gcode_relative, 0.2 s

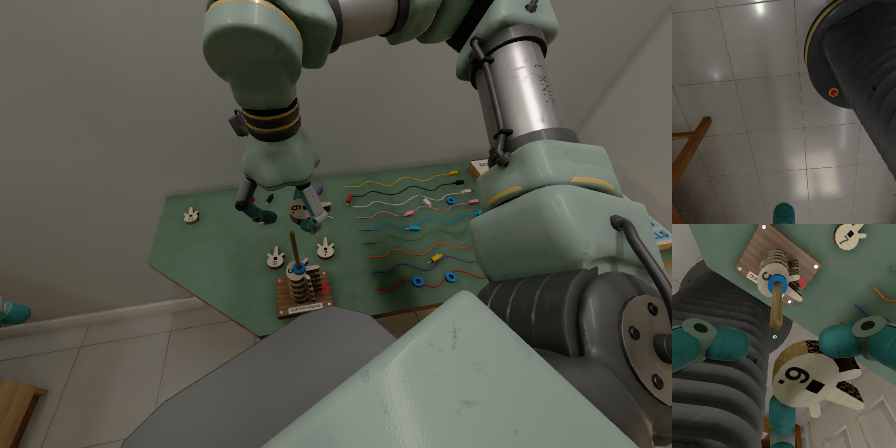R 356 -145 283, 0 -2 -100, -32 -95 2, 48, tips 0 -31 136, 28 15 137, -28 15 136. L 348 241 339, 0 0 -100, 0 -100 0, 142, tips 0 82 147, 71 -41 147, -71 -41 147. Base. Head -34 50. Camera 89 -42 598, 53 -36 -77, -56 -83 0

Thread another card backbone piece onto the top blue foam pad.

T1 G91 G1 X0.4 Y6.5 Z-1.4 A0.1 B-0.2 C-1.5 S43.8
T2 G91 G1 X0.1 Y0.4 Z-0.1
